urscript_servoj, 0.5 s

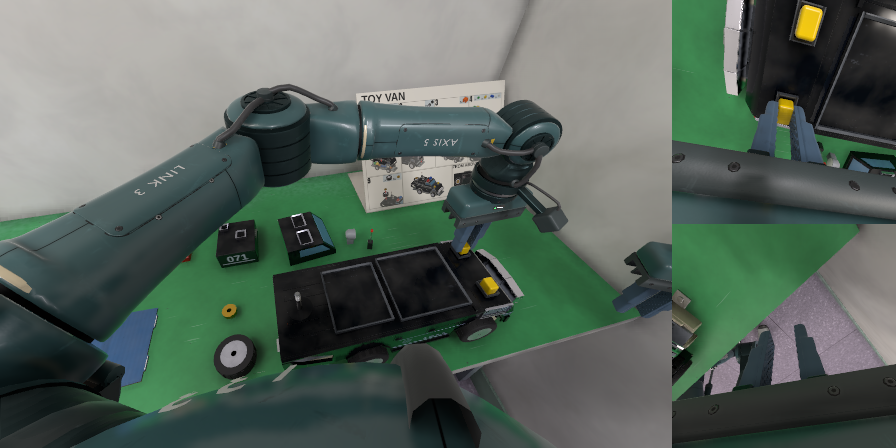R joints 96 71 -104 103 -91 81 31, 431 -380 116, 1 -1 -100, 0 -100 1, 23. L joints 91 -8 -93 63 -88 87 101, 467 -114 147, 1 0 -100, -49 87 -1, 15. Torso joints 384. Base. Head 16 46. Camera 104 23 513, 67 19 -71, 27 -96 0
servoj([1.6700, 1.2456, -1.8074, 1.7959, -1.5835, 1.4193, 0.5483]) # right
rq_move(201) # right
servoj([1.5899, -0.1459, -1.6199, 1.1036, -1.5383, 1.5265, 1.7629]) # left
rq_move(221) # left
set_torso([0.384])
set_base([0.000, 0.000, 0.0000])
set_head([0.2721, 0.7983])

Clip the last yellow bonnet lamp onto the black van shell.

servoj([1.6695, 1.2366, -1.8066, 1.7786, -1.5766, 1.4224, 0.5390]) # right
servoj([1.5482, -0.1603, -1.6481, 1.0679, -1.5527, 1.4996, 1.7426]) # left
rq_move(255) # left
set_torso([0.381])
set_base([0.000, 0.000, -0.0003])
set_head([0.2699, 0.7983])
